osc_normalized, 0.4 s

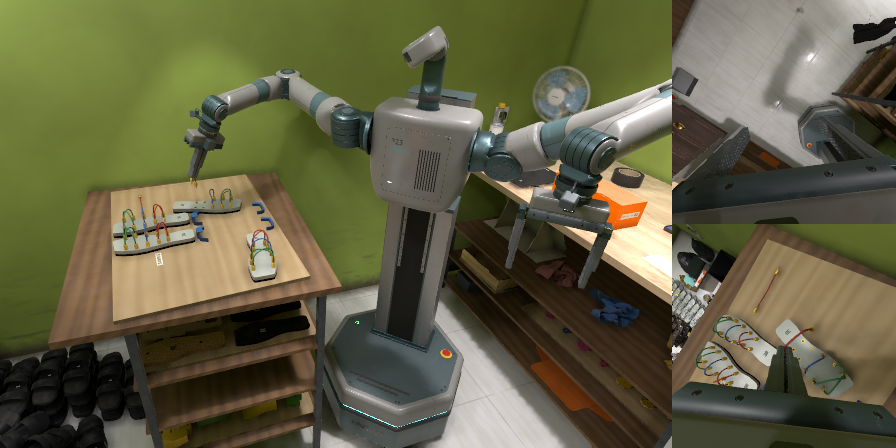R 208 -775 170, 19 -34 -92, -91 28 -30, 2. L 472 380 319, 0 0 -100, 0 -100 0, 128. Base. Camera 1315 275 833, -79 -34 -51, -42 91 4

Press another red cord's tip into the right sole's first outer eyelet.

[0.033, 0.026, -0.248, -0.257, 0.357, 0.001, 1.00, 0.003, 0.001, -0.002, 0.000, 0.000, 0.000, -1.00, 0.000, 0.000, 0.000]
